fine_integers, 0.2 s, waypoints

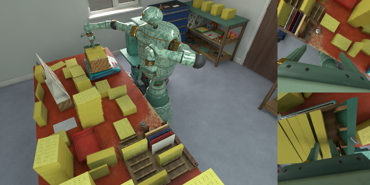R 265 -736 266, 1 11 -99, -33 -94 -11, 33. L 408 245 413, 24 0 -97, 1 -100 0, 110. Base. Camera 1057 905 1156, -48 -55 -68, -73 68 -4
26479,-73645,26636,-29851,5057,179,3341,40764,24545,41260,31171,208,3870,11000,0,0,0

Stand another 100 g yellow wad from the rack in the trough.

26952,-71139,30395,-30581,5180,66,3341,40735,24575,41242,31167,207,3865,11000,-5,1,4
